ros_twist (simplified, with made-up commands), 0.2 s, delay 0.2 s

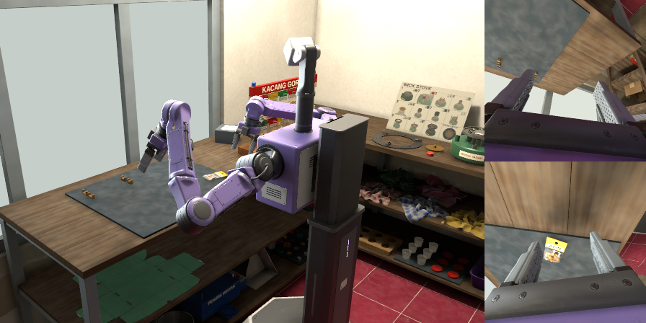R 475 -168 877, 16 24 -96, -96 -21 -21, 74. L 356 445 1031, 47 17 -87, -34 94 0, 94. Base. Camera -815 1353 1621, 60 -71 -37, -76 -65 1

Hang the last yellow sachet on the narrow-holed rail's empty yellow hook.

right_twist: {linear: {x: 0.070, y: 0.170, z: -0.036}, angular: {x: 0.31, y: 0.27, z: -0.56}}
right_gripper: {position: 0.074}
left_twist: {linear: {x: 0.000, y: 0.000, z: 0.000}, angular: {x: 0.00, y: 0.00, z: 0.00}}
left_gripper: {position: 0.094}
cmd_vel: {linear: {x: 0.000, y: 0.000}, angular: {z: 0.00}}
